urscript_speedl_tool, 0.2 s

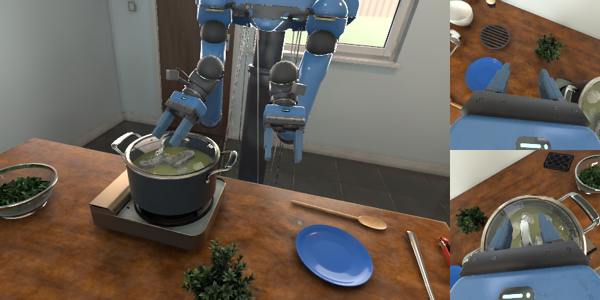R -132 317 610, -46 66 -59, -79 0 61, 55. L 158 312 540, -4 67 -74, -100 1 6, 60. Camera 594, 3 49 87, 100 -6 0

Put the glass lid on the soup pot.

speedl(in_tool([0.039, 0.002, -0.162, 0.01, 0.17, 0.01]), a=5) # right
rq_move(105) # right
speedl(in_tool([0.000, 0.000, 0.000, 0.00, 0.00, 0.00]), a=5) # left
rq_move(92) # left
